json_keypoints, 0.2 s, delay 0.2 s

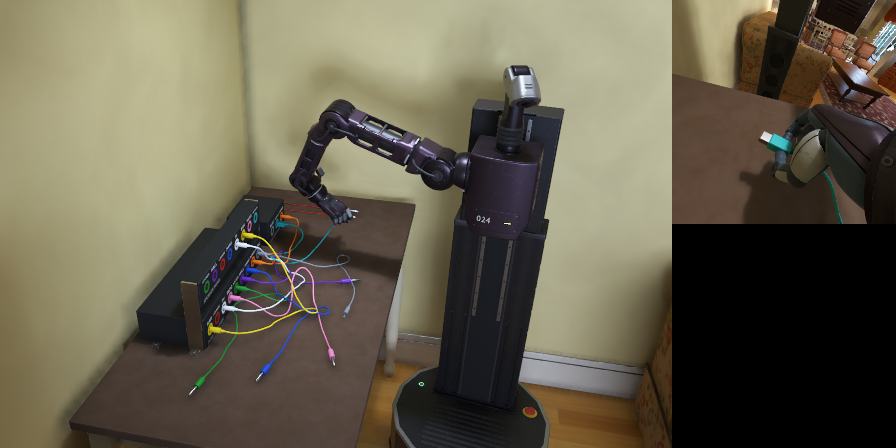R -44 -485 78, -35 8 -93, 20 98 0, 5, tips 15 26 90, 15 50 92, 5 37 53, -8 36 47, -18 35 43. Base. Camera 1640 119 1054, -82 -30 -48, -35 94 1
{"arm": {"points": [-1.4, -494.0, 189.8, -46.1, -497.3, 77.7, -41.1, -472.7, 77.8], "thumb": [14.7, 26.1, 90.2], "index": [15.5, 50.4, 91.8], "middle": [5.4, 37.3, 53.0], "ring": [-8.4, 35.8, 47.1], "little": [-18.3, 35.2, 42.9]}, "base": [0.0, 0.0, 0.000]}

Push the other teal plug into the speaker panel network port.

{"arm": {"points": [34.9, -494.6, 203.6, -6.7, -509.3, 91.6, -9.3, -489.5, 91.7], "thumb": [16.7, 44.4, 80.2], "index": [18.7, 32.8, 80.1], "middle": [5.4, 38.3, 53.0], "ring": [-8.8, 35.2, 47.6], "little": [-18.0, 35.2, 42.8]}}
